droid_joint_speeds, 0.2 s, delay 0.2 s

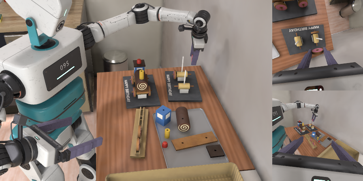R joints 28 50 15 112 -61 92 -35, 400 -222 319, 21 91 -35, 98 -21 4, 128. L joints 108 63 -105 65 -98 103 -153, 463 589 160, -14 25 -96, -45 85 29, 51. Torso joints 372. Base. Camera 846 -671 929, -40 69 -60, 87 49 -2

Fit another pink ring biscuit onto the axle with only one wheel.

[0.00, 0.00, 0.00, 0.00, 0.00, 0.00, 0.00, 0.00, -0.34, -0.04, -0.04, -0.15, -0.01, -0.34, 0.00, 0.62, 0.000, 0.000, 0.000, 0.00]
